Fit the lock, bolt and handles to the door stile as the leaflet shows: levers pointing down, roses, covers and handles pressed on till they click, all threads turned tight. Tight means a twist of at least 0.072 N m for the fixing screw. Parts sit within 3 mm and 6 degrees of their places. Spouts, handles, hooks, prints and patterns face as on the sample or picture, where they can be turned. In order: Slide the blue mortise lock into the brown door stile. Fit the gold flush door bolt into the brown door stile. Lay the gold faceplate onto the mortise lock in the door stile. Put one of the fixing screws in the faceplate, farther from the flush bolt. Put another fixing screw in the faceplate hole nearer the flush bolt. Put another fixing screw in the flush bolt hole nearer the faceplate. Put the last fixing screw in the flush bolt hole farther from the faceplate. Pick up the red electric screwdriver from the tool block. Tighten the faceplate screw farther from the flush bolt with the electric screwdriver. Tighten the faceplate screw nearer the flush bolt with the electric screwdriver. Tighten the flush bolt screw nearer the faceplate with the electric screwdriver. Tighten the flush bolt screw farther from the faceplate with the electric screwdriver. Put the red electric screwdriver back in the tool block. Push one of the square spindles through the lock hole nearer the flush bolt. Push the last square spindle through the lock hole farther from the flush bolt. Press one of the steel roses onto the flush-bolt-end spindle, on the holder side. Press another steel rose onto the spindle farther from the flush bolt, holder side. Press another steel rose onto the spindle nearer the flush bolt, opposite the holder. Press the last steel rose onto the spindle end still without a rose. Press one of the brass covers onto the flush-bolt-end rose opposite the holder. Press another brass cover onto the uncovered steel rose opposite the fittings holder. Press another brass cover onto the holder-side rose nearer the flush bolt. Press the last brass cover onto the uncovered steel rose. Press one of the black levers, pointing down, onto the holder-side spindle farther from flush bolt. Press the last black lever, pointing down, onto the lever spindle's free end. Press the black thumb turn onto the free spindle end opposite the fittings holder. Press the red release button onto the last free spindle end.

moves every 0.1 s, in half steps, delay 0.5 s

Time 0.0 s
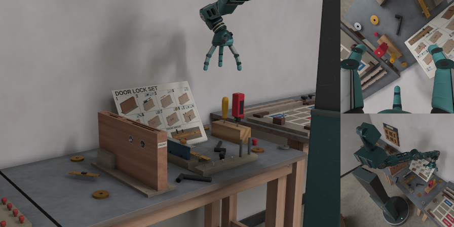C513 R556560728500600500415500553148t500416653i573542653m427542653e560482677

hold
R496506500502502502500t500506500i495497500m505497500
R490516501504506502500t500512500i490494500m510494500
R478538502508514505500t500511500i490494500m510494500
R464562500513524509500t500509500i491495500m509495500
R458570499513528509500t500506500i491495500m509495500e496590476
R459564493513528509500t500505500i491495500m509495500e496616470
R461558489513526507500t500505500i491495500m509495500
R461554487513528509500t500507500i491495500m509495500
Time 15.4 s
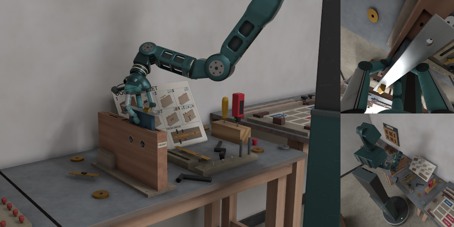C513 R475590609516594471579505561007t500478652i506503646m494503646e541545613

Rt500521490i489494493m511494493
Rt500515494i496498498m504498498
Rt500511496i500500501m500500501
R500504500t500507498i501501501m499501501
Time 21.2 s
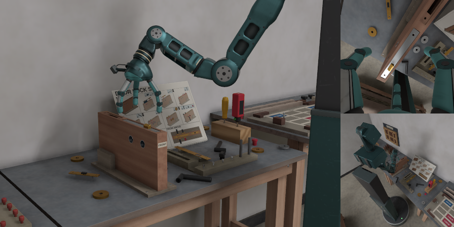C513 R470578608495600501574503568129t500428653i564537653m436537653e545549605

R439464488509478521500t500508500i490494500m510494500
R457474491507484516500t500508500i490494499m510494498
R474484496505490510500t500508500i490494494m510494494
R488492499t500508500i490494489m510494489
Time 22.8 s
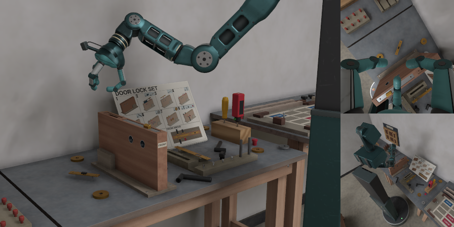C513 R440562603463592507541509591044t500467641i525515636m475515636e528537605

Rt500500499 B560500505
Rt500502498i501501500m499501500 B556500504
Rt500501499i500500499m500500499 B546500504
B533500503
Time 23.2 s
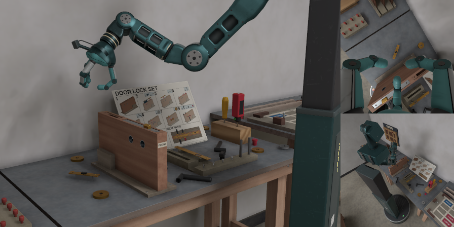C513 R429562609462592507540509591043t500468638i525514637m475514636e519537611

B516500502
hold
hold
hold
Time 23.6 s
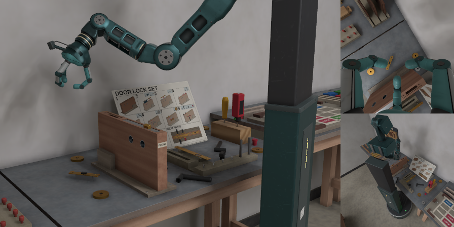C513 R407563620463593507539509592042t500469637i525514636m475514636e498537622

hold
hold
hold
R498506500
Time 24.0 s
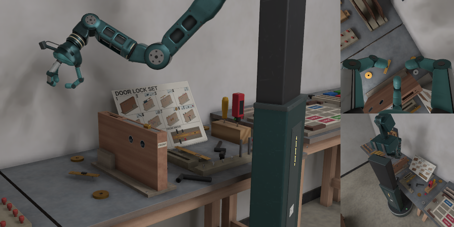C513 R401563623463593506539509592042t500469637i524514636m476514635e490537627

R504516498e500518500
R504532498e500536500
R502548500e500548500
R498556502e502548500
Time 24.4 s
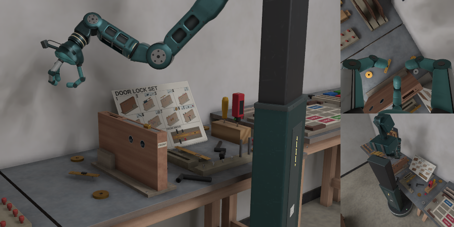C513 R402563623463592507539509592042t500469637i524514636m476514635e490537626

R498552502e502546500
R500546498e500544500
R500542498e500544500
R502542498e500544500
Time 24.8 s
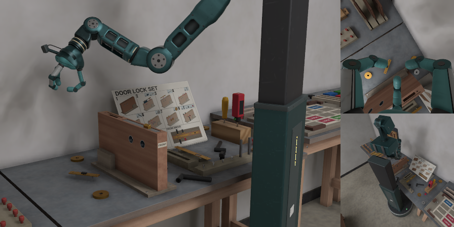C513 R402567622462592507539509592042t500469637i524514636m476514635e491541626

R500542500e500544500
R500542500e500544500
R500534500e496542500
R500518500e496528500
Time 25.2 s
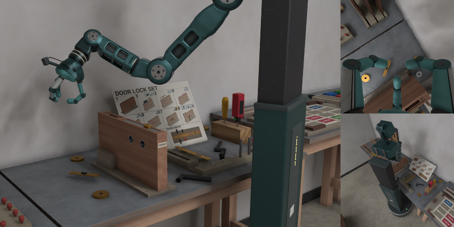C513 R402578622463592507539509592042t500469637i524514636m476514635e491550626

hold
hold
hold
hold
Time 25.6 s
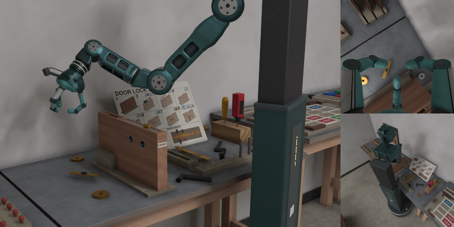C513 R402587622463592507539509592042t500469637i524514636m476514635e491559626

R500504500
R504512500500498496500
R512522497499498492500
R520542495499496486500
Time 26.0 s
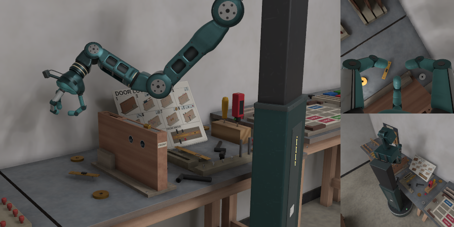C513 R402588622462592507539509592042t500469637i524514636m476514635e490563626

R529566490499492480500
R539584487498490476500
R543592485496490472500
R547596483496490472500
R549594483496490474500
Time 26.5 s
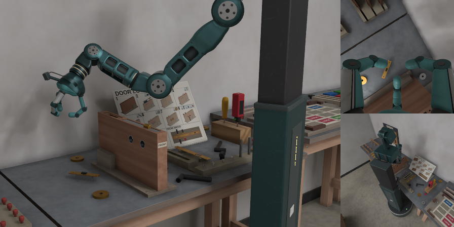C513 R403590622465593506538508592042t500469637i524514636m476514635e490563626

R547588483498492476500
R539578485499494480500
R525558490499496488500
R516540495500498494500
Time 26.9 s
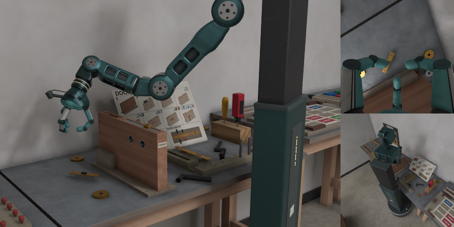C513 R411606620480598503534504594042t500469637i524514636m476514635e492564626

R506522500
R502512500
hold
R500502500
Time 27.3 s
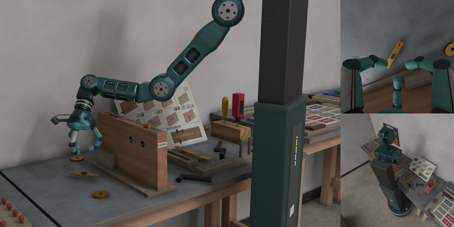C513 R420624616497600501528500596042t500469637i524514636m476514635e493565625

hold
hold
hold
R500510500t500501499i498499499m502499499
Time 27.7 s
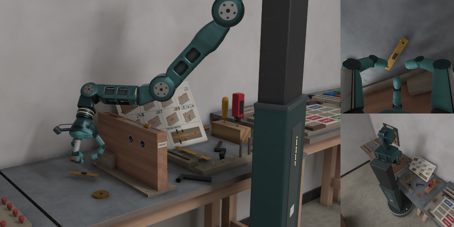C513 R422630615500600500527500596042t500469637i524514636m476514635e493565625

R498522500t500502499i496498499m503498499
R498538498498502498500t500502499
R496546496t500503499
R498544498t500500501i504502502m497502502
R498534500t500500501
R500526500
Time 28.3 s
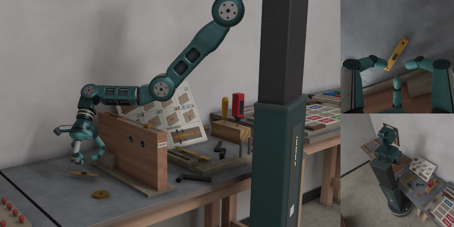C513 R422632615500600500528500596040t500469636i524514635m477514635e493565625

R500518500
R500510500
R500504500
hold
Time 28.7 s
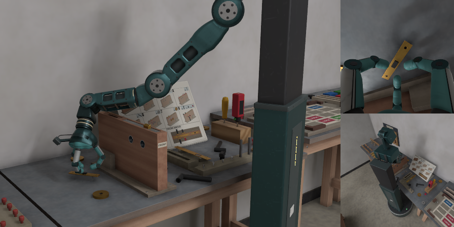C513 R422641615501600500528500596038t500471636i523513636m477513636e489562625

Rt500504500i497499500m502499500
Rt500507500i493496500m507496500
Ri491495500m504497500
Ri495497500m505497500
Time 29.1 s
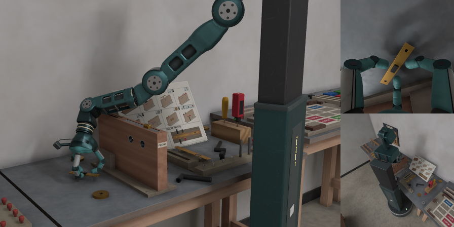C513 R422644615501600500528500596041t500471637i525514637m475514637e487560625

Rt500498500m502499500
Rt500500499i498499498m503498498
Rt500501498i497498497m504498497
Rt500502498
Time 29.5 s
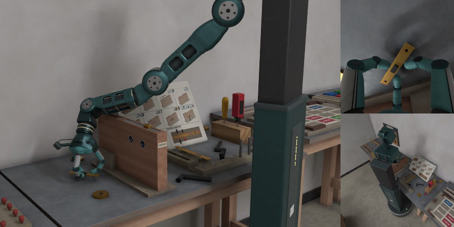C513 R422644615500600500528500596032t500476637i521512637m479512637e487560625

Rt500503499i496498499m504498499
Ri497498499
Rt500504499
R500500500i497498499
R500496500m503499499
